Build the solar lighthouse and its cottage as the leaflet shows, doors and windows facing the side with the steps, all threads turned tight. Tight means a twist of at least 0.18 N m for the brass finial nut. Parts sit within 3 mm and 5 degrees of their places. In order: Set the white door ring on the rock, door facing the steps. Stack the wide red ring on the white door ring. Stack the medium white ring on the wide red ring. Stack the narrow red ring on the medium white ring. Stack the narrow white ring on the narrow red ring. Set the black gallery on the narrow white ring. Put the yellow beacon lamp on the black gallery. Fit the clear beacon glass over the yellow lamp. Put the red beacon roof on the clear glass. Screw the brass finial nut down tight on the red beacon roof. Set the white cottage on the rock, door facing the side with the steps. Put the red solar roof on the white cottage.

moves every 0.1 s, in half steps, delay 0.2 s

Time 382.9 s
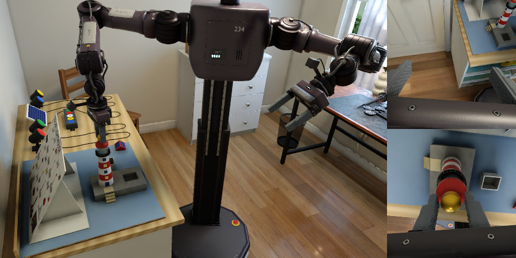C530 R421662498500600500428500570036e406562564 L565605444424564484482504598110e659578516

R502498502498396500500
R501498504500396500500
R500498502500396500500
R500500502500396500500
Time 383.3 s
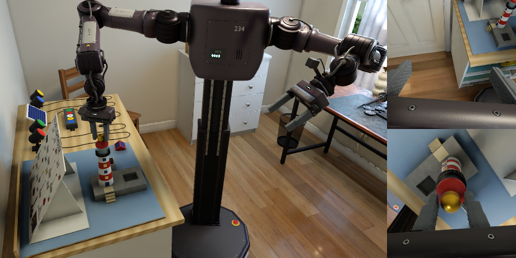C530 R421662498500600500400500499036e406562564 L565605444424564484482504598110e659577516

R502498502498396500500e500504498
R502498502498398500500
R501498504500398500500
R501498504500396500500
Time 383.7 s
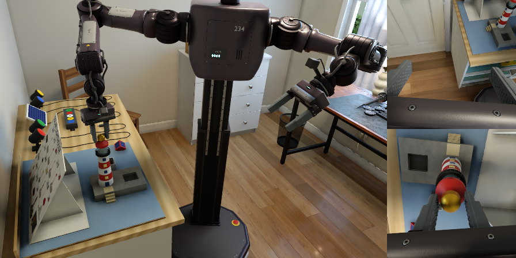C530 R421662498500600500430500428036e406561564 L565605444425564484482504598110e659577516

R502500502500418500500
R502498502500460502500
hold
hold
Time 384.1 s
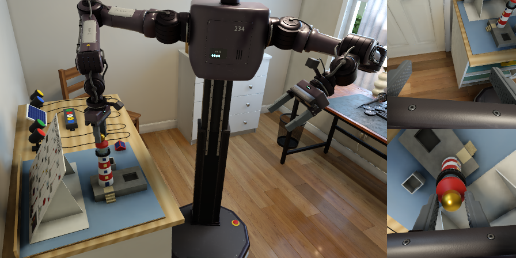C530 R421662498500600500488500401036e406561563 L565605444425564484482504598110e659577516

hold
R500500502500500498464
hold
hold
hold
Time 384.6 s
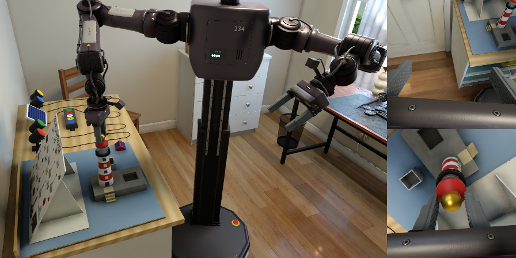C530 R421662498501600500490500401036e406561563 L565605444424564484482504598110e659577516

hold
hold
R500498502500524502500
R500498502500566502500
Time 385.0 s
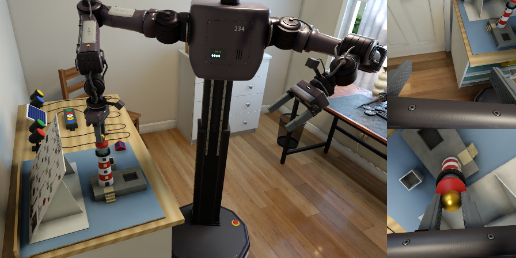C530 R421662498501600500490500401026e406561563 L565605444424564484482504598110e659577516

R500498502500594500500e498508502
R500498502498604500500
R500498502500606500500
R500498502500604500500
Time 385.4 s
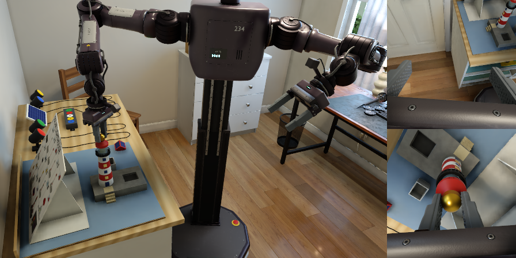C530 R421662498500600500442500419026e406562564 L565605444424564484482504598110e659578516

R500498502500604500500
R500498500500604500500
R500498500500604500500e499510496
R500498500500604500500
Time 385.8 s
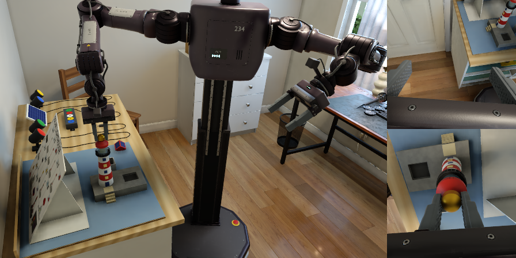C530 R421662498500600500401500485026e406561563 L565605444424564484482504598110e659578516

R498498500500604500500
R498498500500604500500
R498498500500604500500
R498498500500604500500
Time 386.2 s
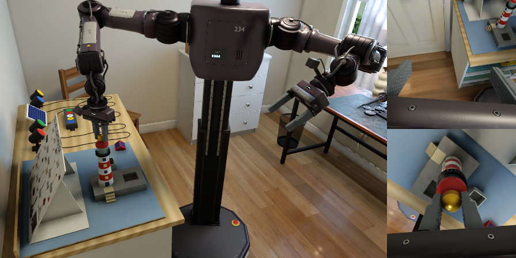C530 R422662498500600500419500559026e406562564 L565605444424563484482504598110e659578516

R498498500500604500500e499508496
R497498503500604500500
R497498503500604500500
R497498503500606500500
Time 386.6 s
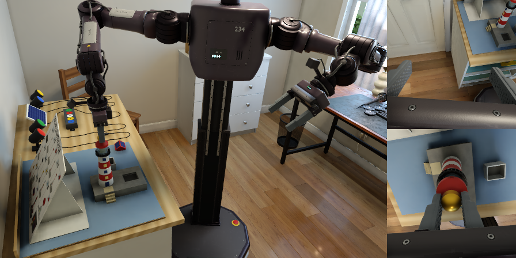C530 R422662498500600500485500599026e406563564 L565605444424563484482504598110e659578516

R497498503500606500500
R497498503500604500500e498510500
R497498505500604500500
R497498505500604500500
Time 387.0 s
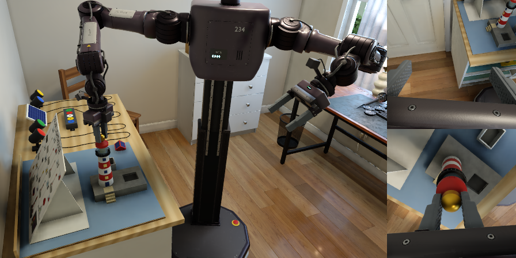C530 R422662498500600500560500580026e406564564 L565605444424563484482504598110e659578516

R499498504500604500500
R499498504500604500500
R499498504500604500500
R499498504500604498500
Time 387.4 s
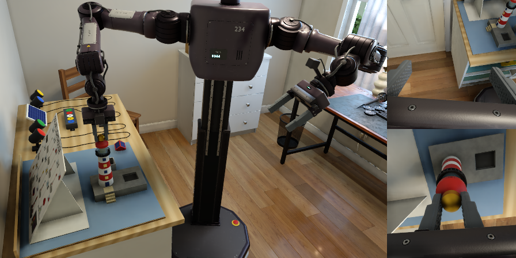C530 R422662498500600500599500515026e406564564 L565605444424564484482504598110e659578516

R499498504500604498500e500506498
R499498504500604500500
R501498504500580500500
R501498504500540498500
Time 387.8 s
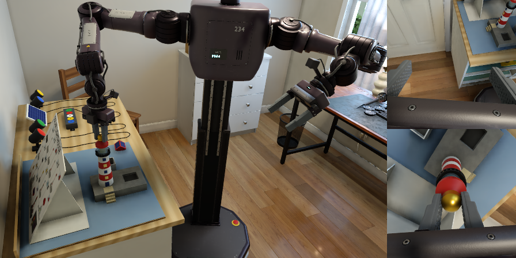C530 R421662498500600500580500440026e406564564 L565605444424564484482504598110e659578516

hold
hold
R501498504500500500510
hold
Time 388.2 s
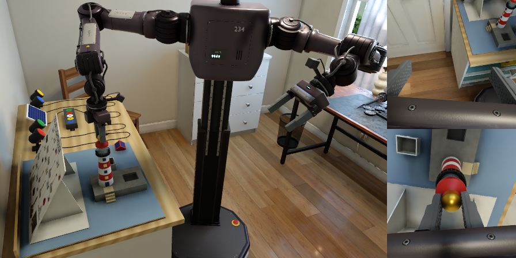C530 R421662498500600500561500421026e406564564 L565605444424564484482504598110e659578516

hold
hold
R502498502500492500500
R502498502500456500500
R502498502500416500500
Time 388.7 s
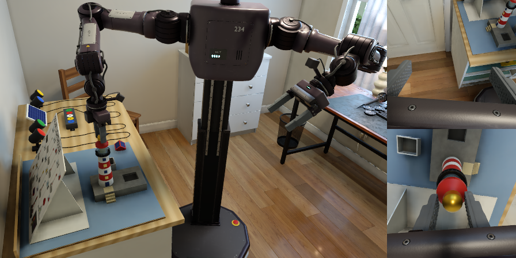C530 R421662498500600500561500421036e406564564 L565605445424564484482504598110e659578516

R500498502500398500500e498506498
R500498502498396500500
R500498502498396500500
R503500503500396500500
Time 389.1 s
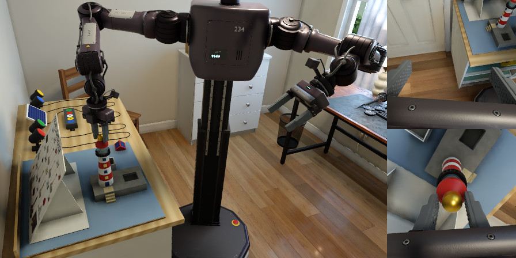C530 R421662498500600500596500471036e406565565 L565605444424564484482504598110e659578516

R502498502500396500500
R500498502500396500500
R500498502500396500500
R503500503500396502500e498504498
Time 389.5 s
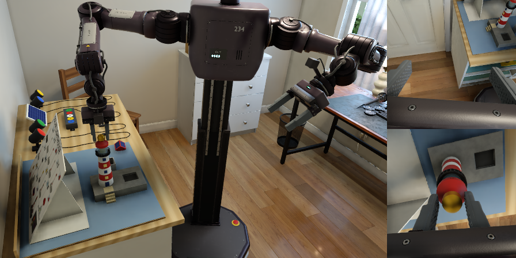C530 R421662498500600500588500547036e406563564 L565605444425564484482504598110e659578516

R503500503498396502500
R500498502500396500500
R500498502500396500500
R502498502500396500500
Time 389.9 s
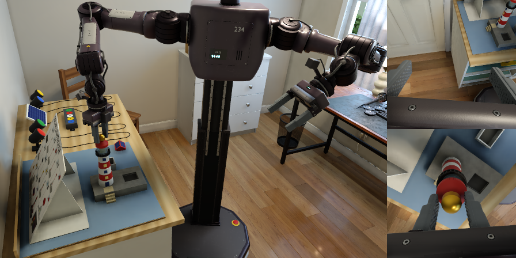C530 R421662498500600500528500596036e406563564 L565605444424564484482504598110e659578516

R503498503500396500500
R501498504500396500500
R500498502498396500500e500504498
R500498502498396500500
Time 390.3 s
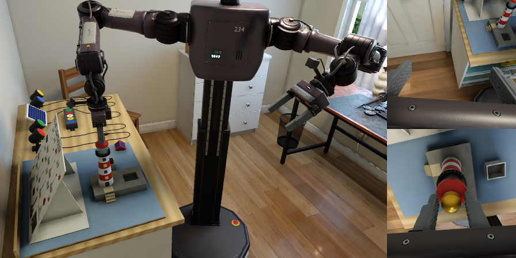C530 R421662498500600500452500588036e406562564 L565605444425564484482504598110e659578516

R500498502500396500500
R503500503500396500500
R502500502500396500500
R500498502500396500500
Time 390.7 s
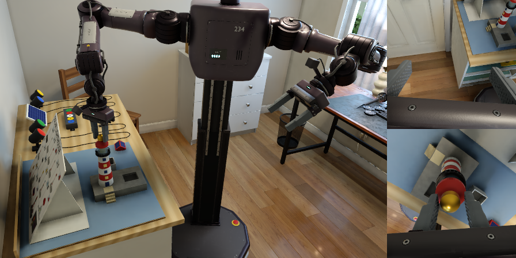C530 R421662498500600500404500528036e406562564 L565605444424564484482504598110e659578516

R500498502500396500500e498504500
R500498502498396500500
R502498502498396500500
R503498503500396500500
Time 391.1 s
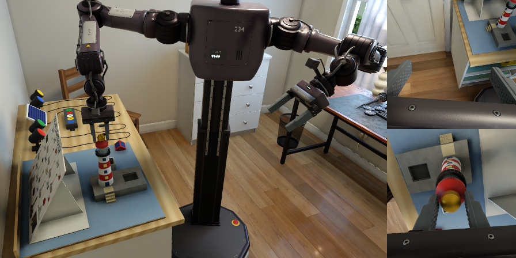C530 R421662498500600500413500451036e406562564 L565606444425564484482504598110e659578516

R502498502500396500500
R500498502500404500500
R500498502500440500500
hold
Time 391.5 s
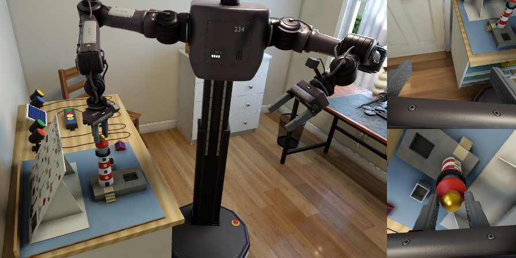C530 R421662498500600500472500404036e406561563 L565605444424564484482504598110e659578516

hold
R501500504500500500500
hold
hold
R502498502500500502464
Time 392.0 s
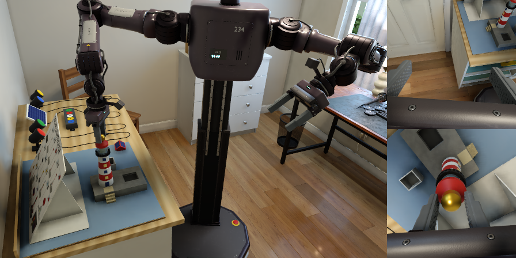C530 R421662498501600500490500401036e406560563 L565605444424564484482504598110e659578516

hold
hold
hold
hold
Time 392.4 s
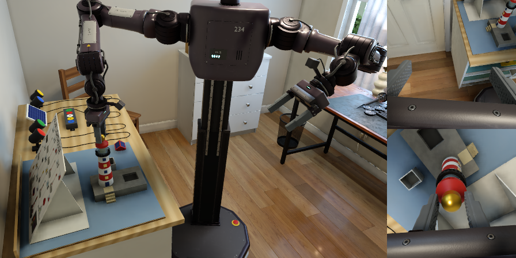C530 R421662498500600500490500401036e406561563 L565605444425564484482504598110e659578516

hold
R500498502498508500500
R500498502498544500500e499508504
R500498502500582500500
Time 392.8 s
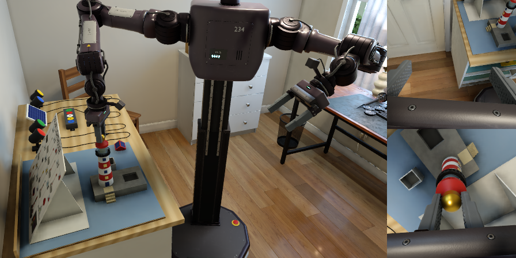C530 R421662498500600500489500401026e406561563 L565605444424564484482504598110e659578516

R500498502500600500500
R500498502498604500500
R500498502498604500500
R500498502498604500500
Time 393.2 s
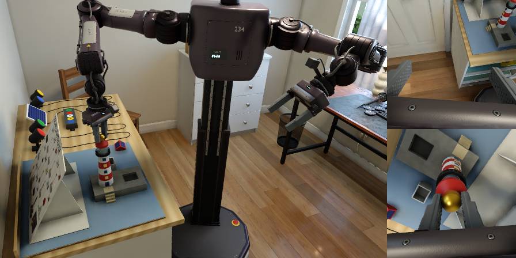C530 R421662498500600500434500425026e406562563 L565605444424564484482504598110e659578516

R500498502498604500500
R500498502498604500500e500510498
R500498502500604500500
R498498502500604500500
